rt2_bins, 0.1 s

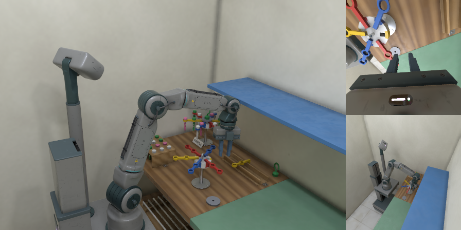R 525 -18 193, -8 -10 -99, 96 -29 -5, 26. Base. Camera -286 -1035 934, 43 81 -40, 89 -46 3

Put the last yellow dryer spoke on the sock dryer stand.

0 133 127 123 131 126 153 195 128 128 128
